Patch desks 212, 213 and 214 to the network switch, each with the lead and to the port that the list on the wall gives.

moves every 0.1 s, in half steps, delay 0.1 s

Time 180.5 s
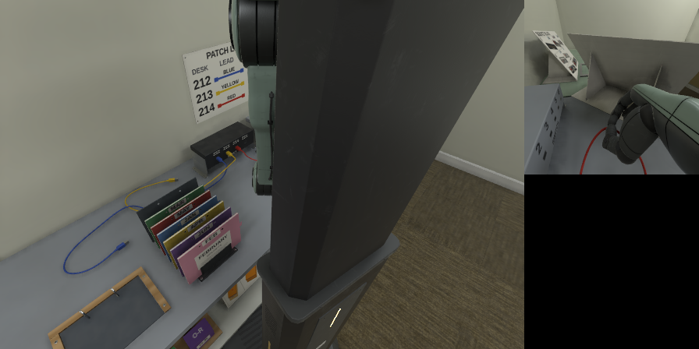C542 R534662505495584554598494519000t524546629i526562631m508554576r487552568e505620380

R491450483518524501500
R488450489521522500500
R486450492522520501500
R485448494522518501500
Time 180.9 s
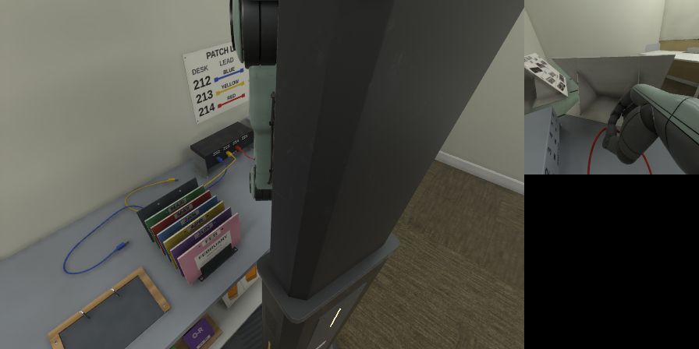C542 R533650502505575566600494500000t524546629i526562631m508554576r487552568e503621376

R485446494523518499500
R485446494523520499500
R482448495523520499500
R484448496523518499500
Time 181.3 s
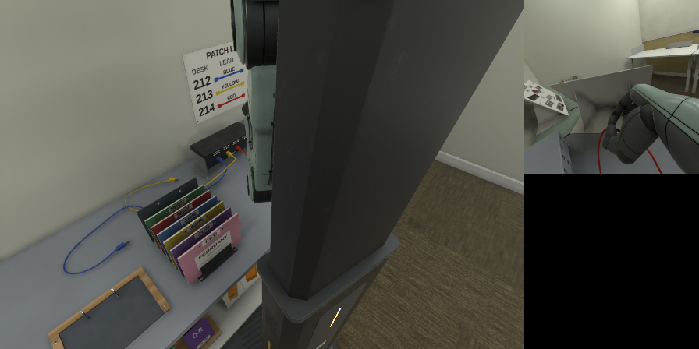C542 R530637501516562577599495484000t524546629i526562631m508554576r487552568e501621375

R486450497522518498500
R488458498519516499500
R490468497514512499500
R495484497507506499500t499506497
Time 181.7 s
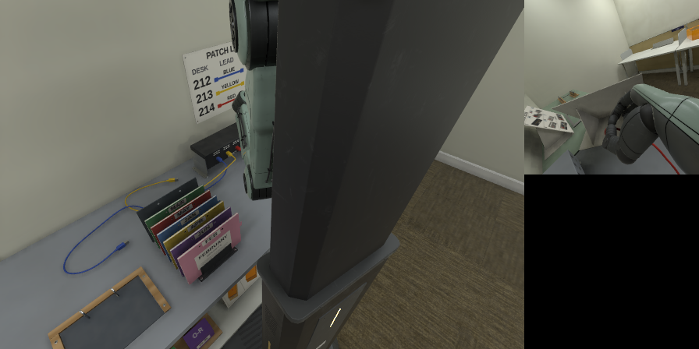C542 R527627500527549583596498471000t524546629i526562631m508554576r487552568e499621377

Rt499504498i500495497
Rt499503498i500496497
Rm500500501r500499501
Rm500500502r500499502
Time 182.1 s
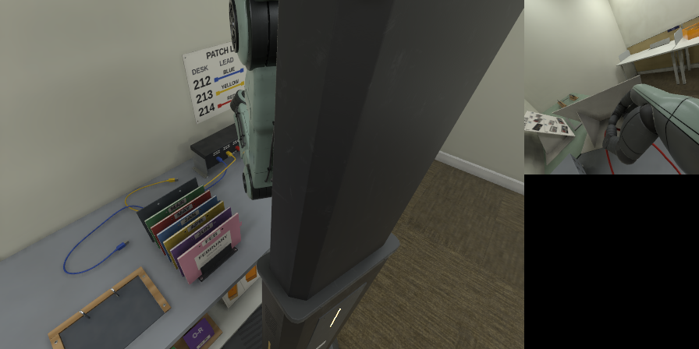C542 R527625500528547584595498469000t523546629i526562631m508554576r487552568e498620378

hold
hold
hold
hold
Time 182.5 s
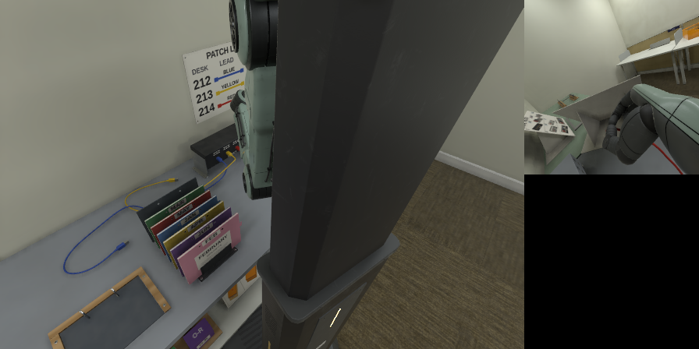C542 R527625500528547584595498469000t523546628i526562631m508554578r487551570e498620378

hold
hold
hold
hold
